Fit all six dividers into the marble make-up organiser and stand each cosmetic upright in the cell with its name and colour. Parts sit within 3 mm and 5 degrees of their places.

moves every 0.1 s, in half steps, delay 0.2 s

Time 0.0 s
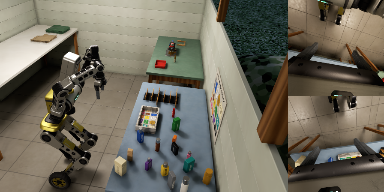C533 R433726602500600500510500599110e374701571 L413725674500600500510500599110e394705734

hold
R500498500 L500498500
R500490500e500490500 L500490500e500490500
R500480500e500480500 L500480500e500480500
R500472500e499470498 L500472500e500470500
R500464500e500462500 L500464500e500462500
R500454500e501458502 L500454500e499458498
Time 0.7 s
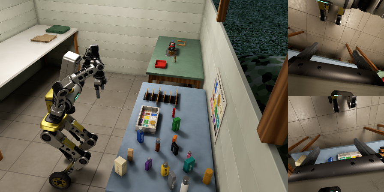C533 R433723602500600500510500599110e374697572 L413722674500600500510500599110e394701734

R500448500e504458505 L500448500e498456494
R500454500e503460501 L500454500e501458496
R500460500e500460500 L500460500e502460499
R500462500e500460500 L500462500e501460502
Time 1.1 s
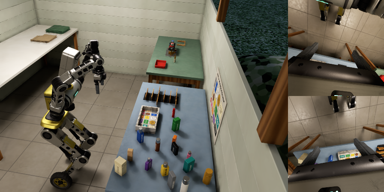C533 R433713602500600500510500599110e375688572 L413712674500600500510500599110e394691733

R500460500e500460500 L500460500e500460500
R500458500e500460500 L500458500e497458499
R500460500e500460500 L500460500e500460500
R500462500e500460500 L500462500e503462501
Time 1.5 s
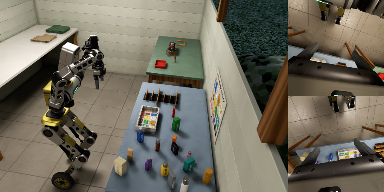C533 R433704602500600500510500599110e375679572 L413703674500600500510500599110e394683733

R500460500e500460500 L500460500e500460500
R500460500e500460500 L500460500e500460500
R500460500e500460500 L500460500e498458501
R500462500e500460500 L500462500e501460502
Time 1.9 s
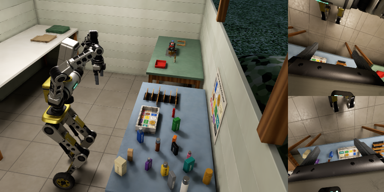C533 R433695602500600500510500599110e375670572 L413694674500600500510500599110e394674734

R500460500e500460500 L500460500e500460500
R500458500e500460500 L500458500e497458499
R500458500e500460500 L500458500e499458498
R500460500e500460500 L500460500e503460501
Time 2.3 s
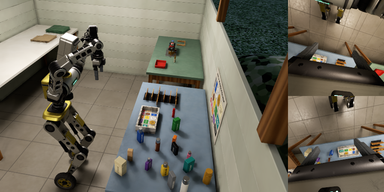C533 R433686602500600500510500599110e375661572 L413685674500600500510500599110e393665733

R500462500e499460498 L500462500e503462501
R500462500e500460500 L500462500e503462501
R500460500e500460500 L500460500e500460500
R500460500e500460500 L500458500e498458501
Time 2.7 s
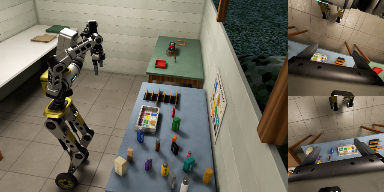C533 R433677602500600500510500599110e375652572 L413676674500600500510500599110e394656734

R500460500e500458500 L500460500e500460500
R500466500e497460499 L500466500e501462504
R500474500e496462495 L500474500e502464506
R500484500e498474494 L500484500e501476504
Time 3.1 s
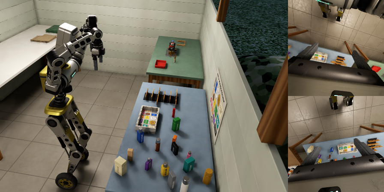C533 R433668602500600500510500599110e375643572 L413667674500600500510500599110e394647734

hold
hold
hold
hold
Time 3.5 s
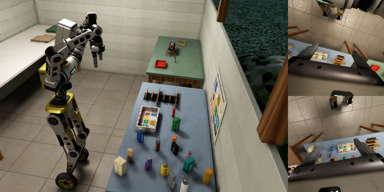C533 R433666602500600500510500599110e374640571 L413665674500600500510500599110e394644735

R500498500 B501500500
B509500501
B524500503
B539500505
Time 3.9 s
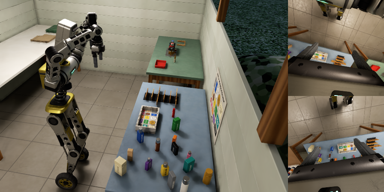C533 R433665602500600500510500599110e376640571 L413664674500600500510500599110e395644734

B549500507
B550500507
B543501506
B530501504
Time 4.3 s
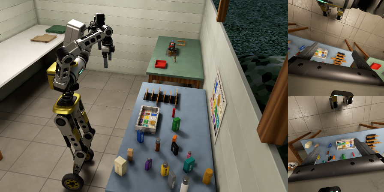C533 R455666601500600500508500600110e396640570 L433665673500600500508500600110e413644733

B514500501
B508499493
B516499480
B532499466
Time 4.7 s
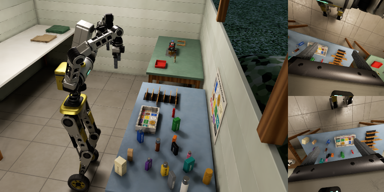C533 R463665601500600500508500600110e406640569 L442665673500600500508500600110e422644733

B546499453
R509504497 L512502498 B555498445
B559497441
B558497441
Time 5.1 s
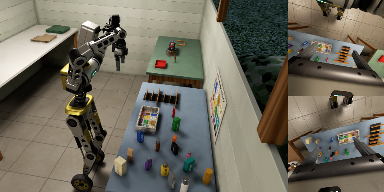C533 R474666587500600500521500598110e412640563 L463665661500600500521500598110e450644723

B554497445
B545498453
B533498465
B519499480
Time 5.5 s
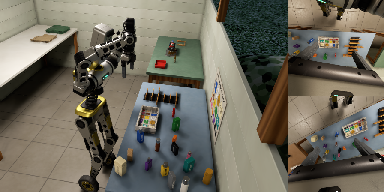C533 R486666567500600500537500593110e420640554 L487665642500600500537500593110e485644706

hold
R498498505
hold
hold
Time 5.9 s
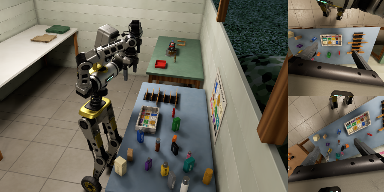C533 R487666563500600500541500591110e422640552 L490664638500600500541500591110e491644701

hold
hold
hold
R499514496e499508484 L508512506500494500500
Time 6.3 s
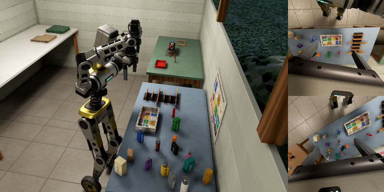C533 R487666563500600500541500591110e422640553 L490664638500600500541500591110e491644701

R499532490e496518465 L522530509500486500460
R500558481e497532442 L541554520500476500460
R497582473e495546425 L557574529500466500460
R497600467e495558419 L566588536500458500460
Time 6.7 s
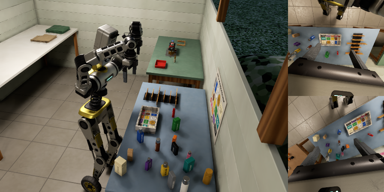C533 R487673561500600500541500591110e421644545 L495671640500600500531500595070e493647706

R496610465e489558427 L567594540500456500460
R496612463e485550444 L565598545500454500487
R494612464e485548452 L563598548500454500500
R494610466e492560448 L561598548500454500500
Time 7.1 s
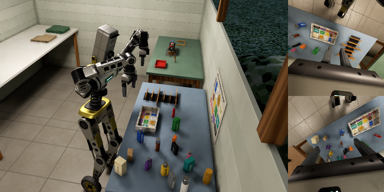C533 R486696553500600500541500591110e419656530 L509692649500600500498500600021e498656718

R494610464e494560453 L558598550500454500500
R496604465e492550465 L555598553500454500500e517572549
R496592472e494548470 L554598557500454500500
R497566480e498544475 L553600560499454498500
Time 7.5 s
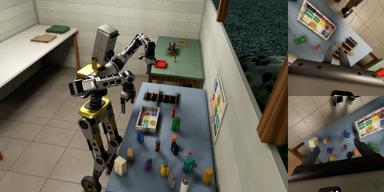C533 R485720546500600500541500591110e417668520 L522713660499600500464500593021e502670729

R497540486e499530484 L548598559501454497500e501576544
R498518494 L545598561502454499500e497580541
L544598565500454500500e490580537
L541598568500454500500e483578536
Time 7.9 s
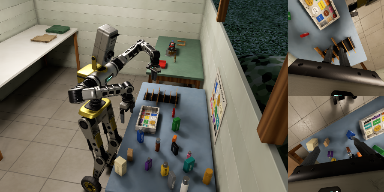C533 R484731543500600500541500591110e417675516 L533735674500600500434500575021e502686738

L537598570500454500500
L535598570501454497500
L533596571501456497500
L528590569500458500500
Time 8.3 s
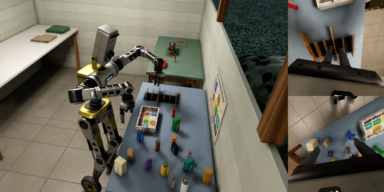C533 R484731543500600500541500591110e417675516 L541757689500600500412500547021e497700746

L522582564500462500500
L517562549499472498500
L511538532499482498500
L505518515502490499500
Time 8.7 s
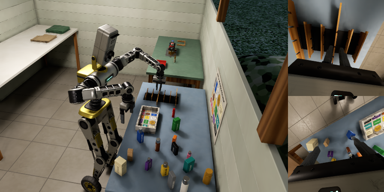C533 R484730543500600500541500591110e417675516 L546775702500600500402500521021e493706749

L502508506
hold
hold
hold
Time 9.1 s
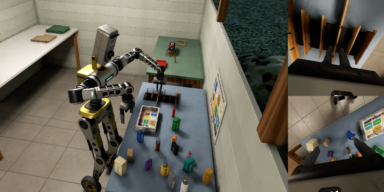C533 R484730543500600500541500591110e417675516 L547778705500600500401500516021e493706749

L499508496
L500520494
L501536496498500501500
Re500500500 L499546496e509508495
L499540498
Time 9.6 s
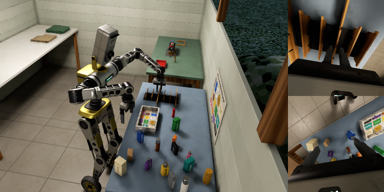C533 R484730543500600500541500591110e417675516 L547782704500600500401500516021e494706748

L500528500
L500512500
hold
L500500500
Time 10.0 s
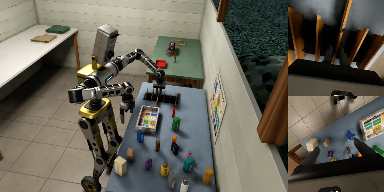C533 R484730543500600500541500591110e417675516 L547788703500600500401500516021e496707747

L500500500500500500479
hold
hold
hold
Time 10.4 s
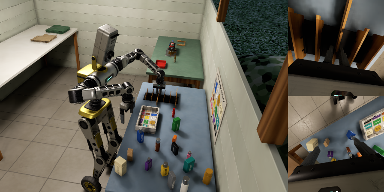C533 R484730543500600500541500591110e417675516 L547788703500600500401500517004e496707747

hold
hold
L500486500
L498470494
L487456462
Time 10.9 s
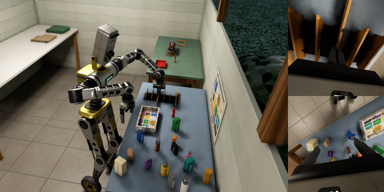C533 R484730543500600500541500591110e417675516 L547787704500600500401500516004e495707747

L472448427
L464448402
L458454392
L455470389500500500500
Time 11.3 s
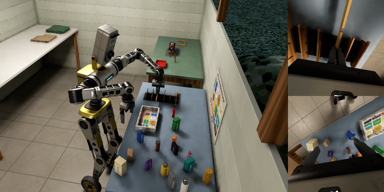C533 R484730543500600500541500591110e417675516 L542777690500600500401500516004e498705745

L455484389e562476440
L457494388e565470426
L457496388
L454498387
